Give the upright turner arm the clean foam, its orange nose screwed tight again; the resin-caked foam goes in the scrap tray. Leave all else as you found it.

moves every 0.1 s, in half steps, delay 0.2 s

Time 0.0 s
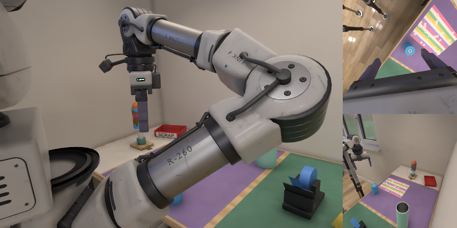C514 R478539391495600504489496599110e534515323

hold
R500496500
R500486500e500486500
R500472500e500472500
R500460500e500460500
R500450500e498454502
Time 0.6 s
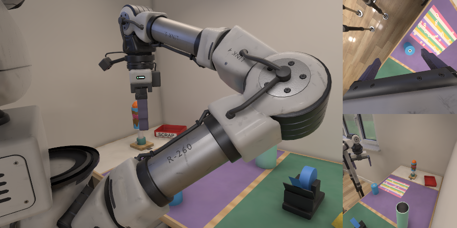C514 R478536391495600504489496599110e534513323

R500444500e498450502
R500448500e498450500
R500454500e500454500
R500458500e500456500
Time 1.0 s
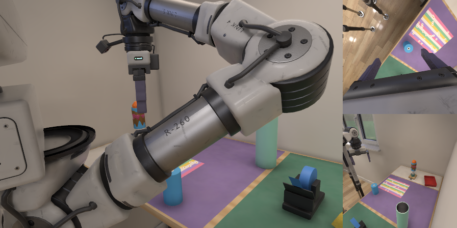C514 R478526391495600504489496599110e533503324

R500458500e500456500
R500458500e500456500
R500458500e500456500
R500458500e500456500
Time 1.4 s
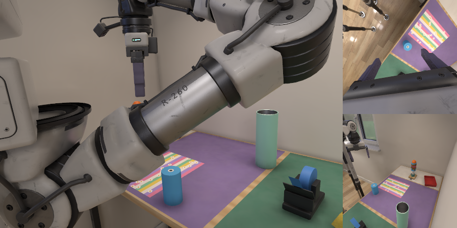C514 R478517391495600504489496599110e533494324

R500456500e500456500
R500456500e500456500
R500458500e500458500
R500466500e502462500
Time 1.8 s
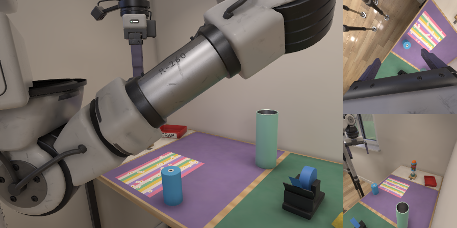C514 R478508391495600504489496599110e533485324

R500480500e504472500
hold
hold
hold
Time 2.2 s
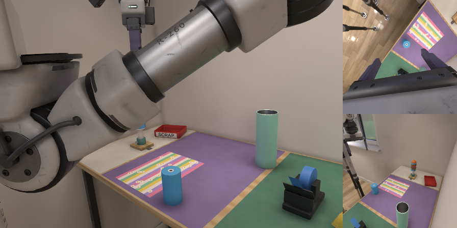C514 R478503391495600504489496599110e534479323

hold
hold
R500498500 B500501501
B500505507
B501511516
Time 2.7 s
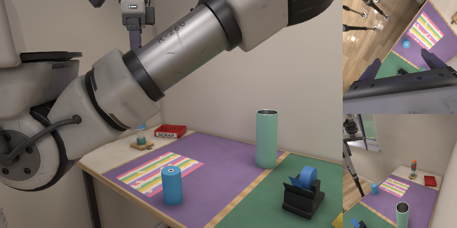C514 R478503391495600504489496599110e534479324

B501518525
B501525534
B501531542
B501535549
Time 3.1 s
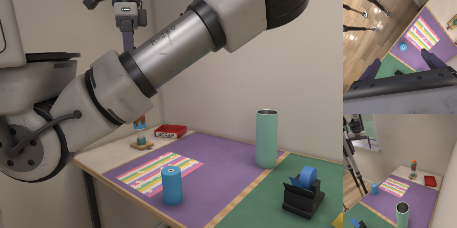C514 R469503401495600504483496598110e529479338

B501539554
B501542558
B501543560
B501543561
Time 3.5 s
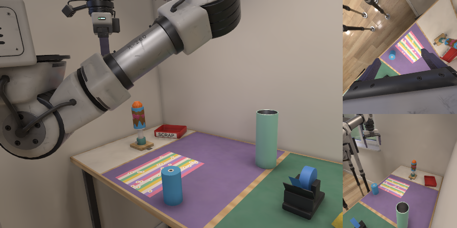C514 R445503424494600503468496595110e513479370

B501543560
B501541557
B501538553
B501534547
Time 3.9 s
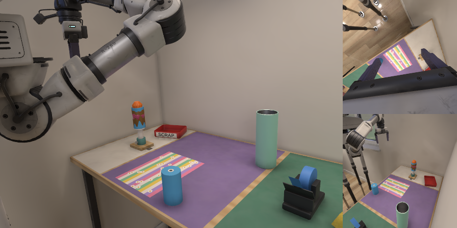C514 R413503445494600502453496588110e490479403

B501529540
B501523532
B500516523
B500509514
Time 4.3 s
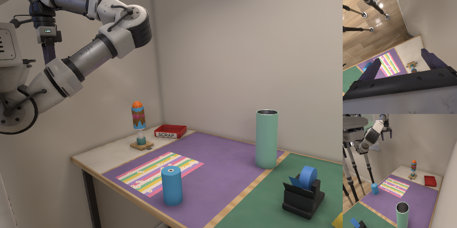C514 R389503456494600501442496582110e471479424

hold
hold
hold
hold
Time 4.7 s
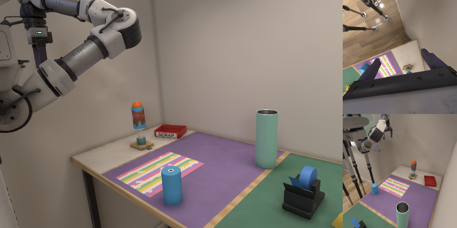C514 R384503457494600501440496580110e466479427

hold
R512502505504516498500
R529504512508536495500
R547506519512558495500
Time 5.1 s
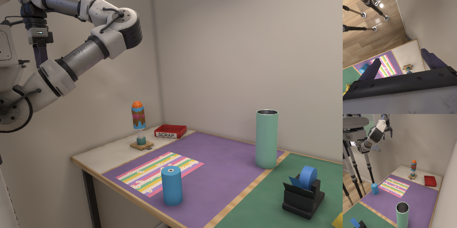C514 R385503458494600502443495582110e467479426

R560508524516572495500
R568508528522582497500e523484422
R570508528524586498500e524502438
R570508530526586502500e522504436
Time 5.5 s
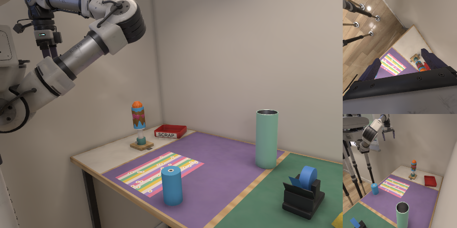C514 R397505462501599514487487598110e471475412

R572508529528586506500e522512444
R572506529531584510500e521516449
R570506530531584514500e518514445
R570508530533582516500e512506437
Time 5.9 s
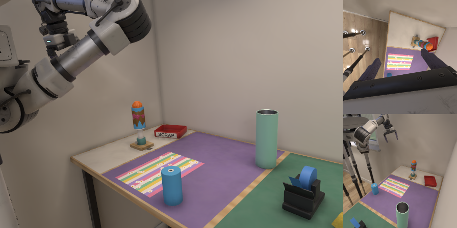C514 R411506468511595529546469583110e476477401

R570506528535580518500e519526455
R570506528537578522500e524536460
R570506530540578525500e519530455
R570506528542576529500
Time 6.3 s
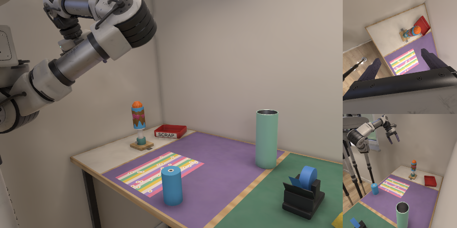C514 R426508474519588543586463536110e479482391

R568504526544572531500
R566504526542566531500
R560504524538560530500
R547504519532546526500
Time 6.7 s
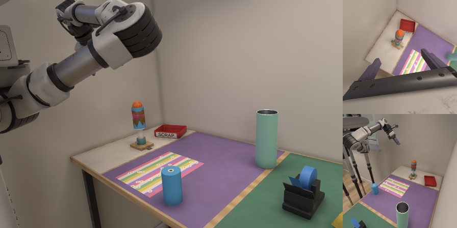C514 R440509479527578556596481479110e481486380

R531502512523530519500
R516500507513514509500
hold
R500500500
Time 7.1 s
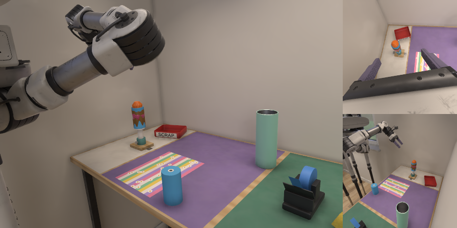C514 R447509482531572562589500455110e482490376

hold
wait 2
R503514516495512512470
R506530534492524527500
R510550555487540543500
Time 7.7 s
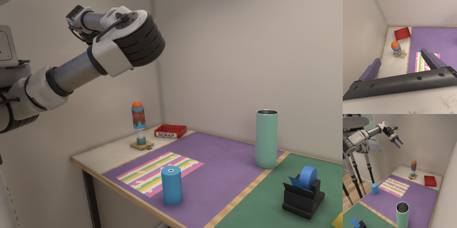C514 R447509482531572562589500455110e482490377

R512560567481552551500
R513568575475564554500e495504611
R513570577473568550500
R513572577471572546500
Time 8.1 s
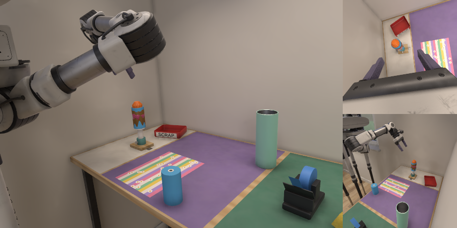C514 R450520494523587545568519429080e482489395

R513572575469574540500
R510574569468572532500
R510570559470564526500
R507558540477546518500
